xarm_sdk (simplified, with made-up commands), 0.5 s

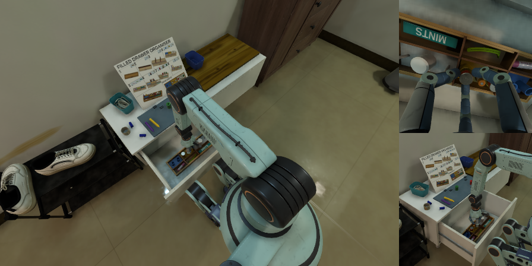R 412 -61 57, -11 -2 -99, 25 97 -5, 26, tips 0 -20 147, 19 11 146, -18 10 146. Base. Camera 71 167 1048, 34 -32 -89, -68 -73 0
arm.set_servo_cartesian([412.3, -60.6, 56.9, -177.1, -5.9, 164.9])
arm.set_gripper_position(156)
arm.move_thumb(0.0, -20.0, 146.6)
arm.move_index(19.2, 11.3, 146.4)
arm.move_middle(-18.0, 10.3, 146.2)
base.move(0.0, 0.0, 0.0)

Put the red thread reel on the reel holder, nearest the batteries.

arm.set_servo_cartesian([412.4, -60.6, 84.1, -177.1, -5.9, 164.9])
arm.set_gripper_position(237)
arm.move_thumb(0.0, -27.2, 146.6)
arm.move_index(23.8, 13.9, 146.3)
arm.move_middle(-23.9, 13.5, 146.2)
base.move(-0.1, 0.1, 0.0)
